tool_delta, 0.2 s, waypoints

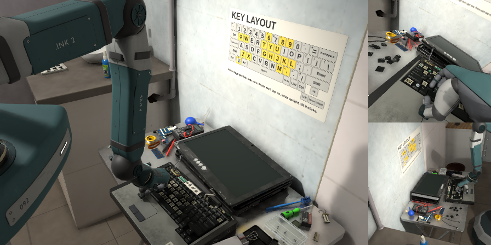R -98 670 696, -19 97 17, 81 6 59, 15, tips 17 26 106, 17 68 108, 6 43 74. Base. Camera 695, 0 51 86, 100 0 0

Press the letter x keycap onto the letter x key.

R501501495500500501501t500500500i500500500m500500500 B500500500
